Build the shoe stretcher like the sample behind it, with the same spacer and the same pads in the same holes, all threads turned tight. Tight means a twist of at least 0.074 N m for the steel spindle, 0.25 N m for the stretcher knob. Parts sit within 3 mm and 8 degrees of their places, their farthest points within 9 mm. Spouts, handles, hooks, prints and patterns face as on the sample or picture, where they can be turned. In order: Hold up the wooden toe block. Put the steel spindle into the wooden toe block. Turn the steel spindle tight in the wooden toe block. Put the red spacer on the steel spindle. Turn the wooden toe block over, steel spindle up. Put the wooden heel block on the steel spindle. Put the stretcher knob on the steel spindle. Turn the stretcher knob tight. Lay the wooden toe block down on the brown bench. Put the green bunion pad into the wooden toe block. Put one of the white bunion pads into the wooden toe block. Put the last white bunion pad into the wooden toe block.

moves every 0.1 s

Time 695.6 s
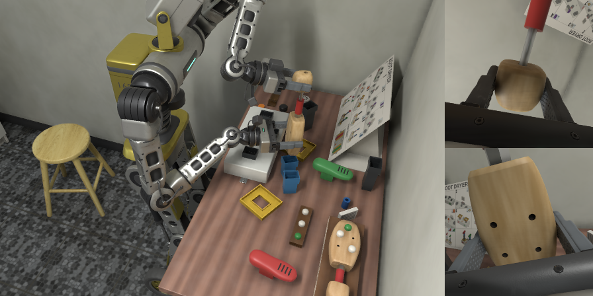C545 R562708479600501507507499400083e451727433 L561658479597524505493505600054e524601530

hold
L499504499503500497500
L498509498506500494500
L498515497505500495500
L498518498503500498500e499509483
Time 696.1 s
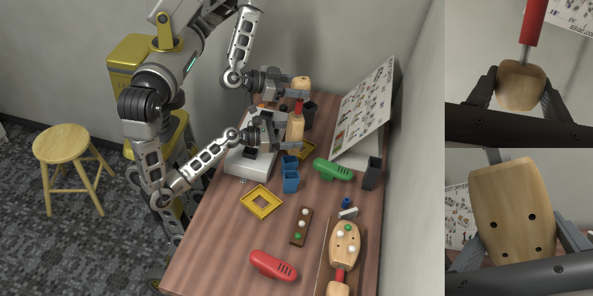C545 R562708478600500507507500400083e451727433 L560663478598518507493499600054e524603525

L499517500
L499513500500500500500
L500507500
hold
hold
L499500500500500500521
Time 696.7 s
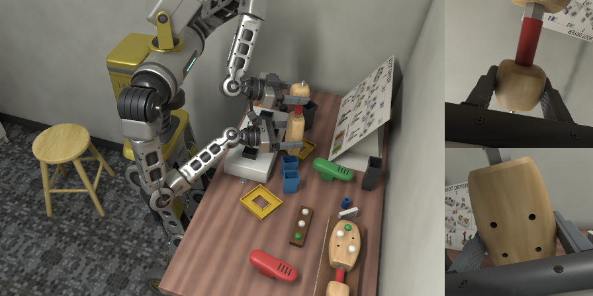C545 R562708478600500507507500400083e451727434 L560668478598517507493498600054e524606521

hold
hold
hold
L498499500
L487495499
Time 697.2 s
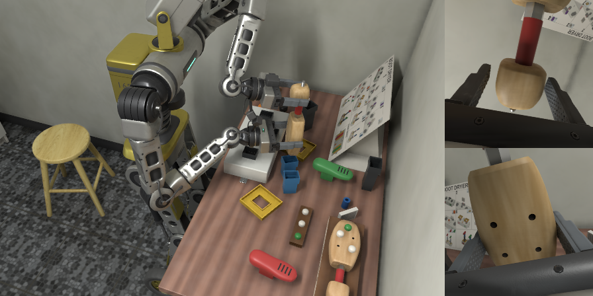C545 R562708478600500507507500400083e451727433 L559668478598517507493498600075e524606521

L475491499500500501500
L466490502500500504500e490491500
L464494507500500509476e489487505
L479510516500501518500e505491522
L497526525500501527500e526501542
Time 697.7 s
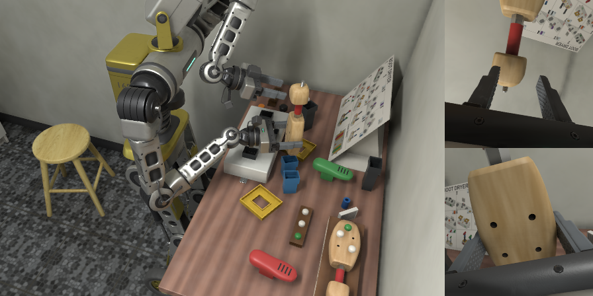C545 R562708478600500507507500400083e451727433 L545668482593537506495497600051e522602524

L507534531498500531500e536510555
L507535532496499531500e536516562
L506534533493498530500e532522567
L507534535491496530500e525528572
L509535537490495528500
